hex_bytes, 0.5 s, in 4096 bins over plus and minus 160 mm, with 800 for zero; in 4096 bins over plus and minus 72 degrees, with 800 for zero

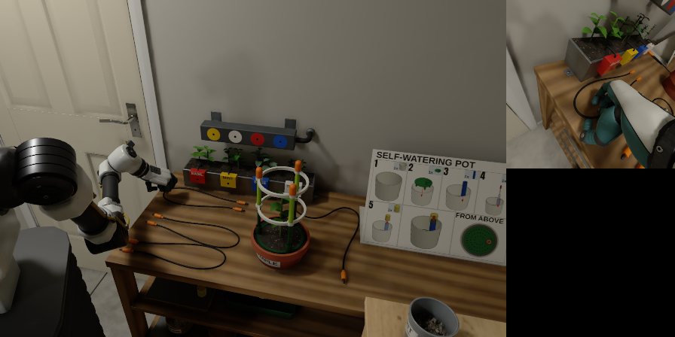R -340 791 1082, -7 98 19, 96 1 29, 19, tips 17 23 106, 17 71 108, 7 43 74, -10 40 66, -21 39 60. Base. Camera 823, 0 54 84, 100 0 0

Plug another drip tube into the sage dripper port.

7A48059677F58057FDCE6800800800800800800800800800800800800800800800800800800
